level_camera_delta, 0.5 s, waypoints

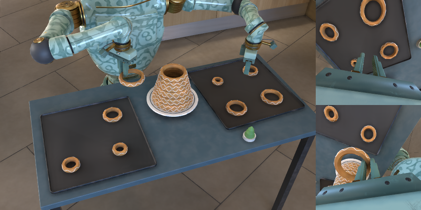R -136 876 1142, -1 100 0, -80 -1 59, 13. L 397 939 1247, -1 100 0, -31 0 -95, 24. Base. Camera 1084, 0 68 73, 100 0 0

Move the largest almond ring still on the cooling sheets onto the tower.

R616488539500500499495 L606558507499497499500
